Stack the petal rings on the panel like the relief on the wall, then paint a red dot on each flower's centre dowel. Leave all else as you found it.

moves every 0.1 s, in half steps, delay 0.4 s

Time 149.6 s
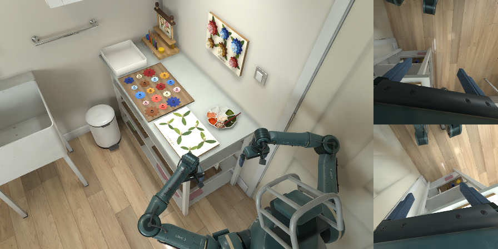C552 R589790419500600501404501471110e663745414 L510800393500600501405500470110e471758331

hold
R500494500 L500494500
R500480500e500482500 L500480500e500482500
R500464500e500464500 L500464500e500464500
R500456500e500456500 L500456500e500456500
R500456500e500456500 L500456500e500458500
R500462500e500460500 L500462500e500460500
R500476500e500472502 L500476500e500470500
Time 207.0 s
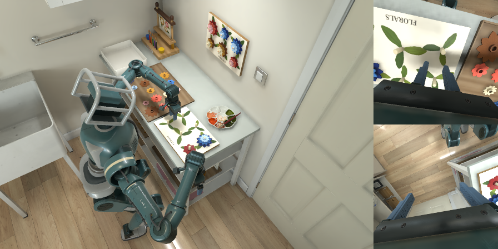C552 R516792390500600500461500592110e485758325 L487815516500600499449501586034e433763563

L456506588500506500500
L468504564
L480504539502502500500
L491502519502502500500
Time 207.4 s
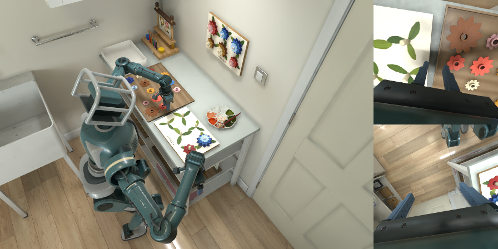C552 R516792390500600500461500592110e485758325 L474817540500600499454501589034e406765572

hold
hold
hold
hold
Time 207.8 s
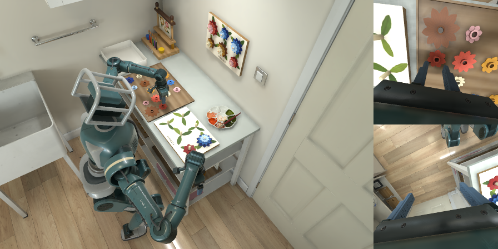C552 R516792390500600500461500592110e485758325 L469817550500600500456500590034e398765572

L502514500
L502530500e502500500
L502546500
L504554503
L502548500
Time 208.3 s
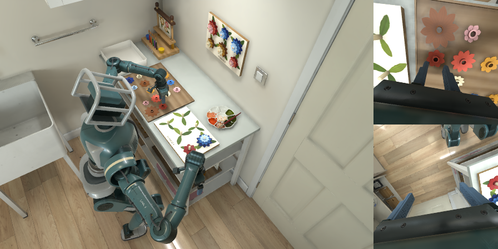C552 R516792390500600500461500592110e485758326 L469818550500600500456500590034e398765572

L500532500
L498516500
hold
hold
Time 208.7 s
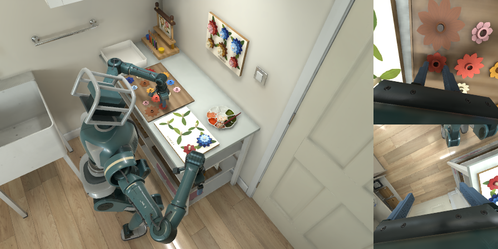C552 R516792390500600500461500592110e485757325 L470829550500600500456500590034e399767572

L500504500500500502482
hold
hold
hold
hold
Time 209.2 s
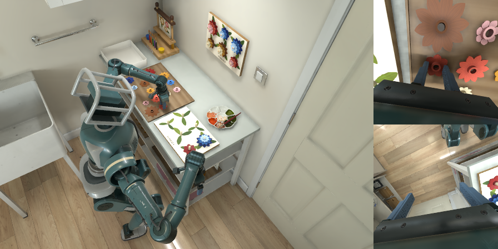C552 R516792390500600500461500592110e485757325 L469831550500600500456500590034e398768572

hold
L498500500
L498488500
L500472500
